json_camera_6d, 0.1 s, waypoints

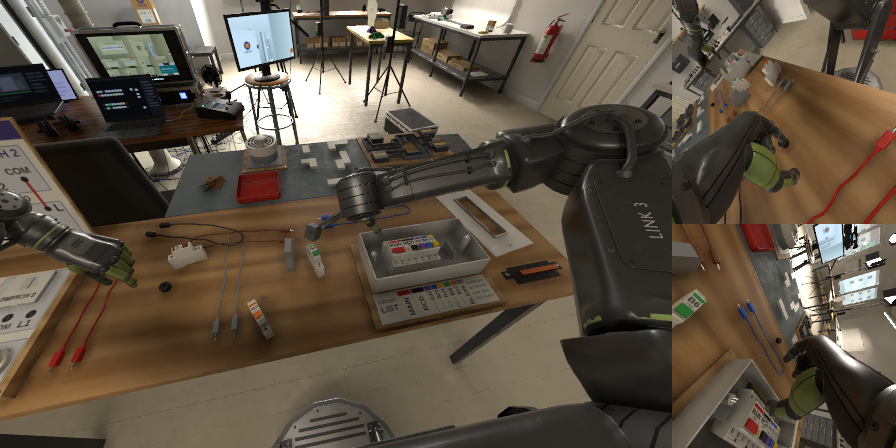R 85 -11 580, 48 48 73, -31 -69 65, 43, tips 15 7 124, 16 86 125, 7 43 74, -10 41 65, -22 39 58. L -493 132 545, -1 69 73, -100 -7 6, 28, tips 15 -17 124, 15 -77 125, 6 -44 74, -10 -40 66, -21 -39 60. Camera 563, 0 -69 -73
{"right": {"position": [0.085, -0.011, 0.580], "rotation": [-0.818, 0.547, 0.180, -0.315, -0.687, 0.655], "gripper": 0.043, "thumb": [0.015, 0.007, 0.124], "index": [0.016, 0.086, 0.125], "middle": [0.007, 0.043, 0.074], "ring": [-0.010, 0.041, 0.065], "little": [-0.022, 0.039, 0.058]}, "left": {"position": [-0.493, 0.132, 0.545], "rotation": [-0.093, 0.723, -0.685, -0.996, -0.073, 0.057], "gripper": 0.028, "thumb": [0.015, -0.017, 0.124], "index": [0.015, -0.077, 0.125], "middle": [0.006, -0.044, 0.074], "ring": [-0.010, -0.040, 0.066], "little": [-0.021, -0.039, 0.060]}}

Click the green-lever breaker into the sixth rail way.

{"right": {"position": [0.027, -0.006, 0.575], "rotation": [-0.806, 0.574, 0.147, -0.364, -0.676, 0.641], "gripper": 0.044, "thumb": [0.014, 0.006, 0.124], "index": [0.016, 0.086, 0.126], "middle": [0.007, 0.044, 0.073], "ring": [-0.010, 0.040, 0.066], "little": [-0.021, 0.039, 0.060]}, "left": {"position": [-0.492, 0.132, 0.545], "rotation": [-0.093, 0.723, -0.684, -0.996, -0.073, 0.058], "gripper": 0.029, "thumb": [0.015, -0.017, 0.124], "index": [0.015, -0.077, 0.125], "middle": [0.006, -0.044, 0.075], "ring": [-0.010, -0.040, 0.066], "little": [-0.021, -0.039, 0.060]}}
